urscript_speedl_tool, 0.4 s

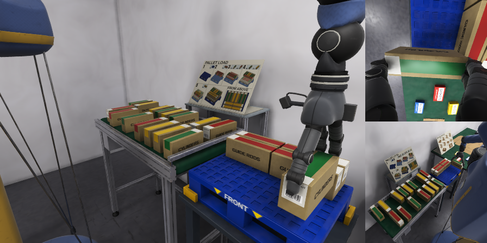R 282 239 392, 0 100 0, 77 0 64, 152, tips 0 -97 173, 15 97 174, -15 96 174. Base. Camera 372, -1 30 96, 100 2 0

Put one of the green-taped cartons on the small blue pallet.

speedl(in_tool([0.000, -0.002, 0.125, 0.00, 0.01, 0.02]), a=5)
rq_move(0)
set_thumb([0.000, 0.000, 0.000])
set_index([0.000, 0.000, 0.000])
set_middle([0.000, 0.000, 0.000])
set_base([0.000, 0.000, 0.000])
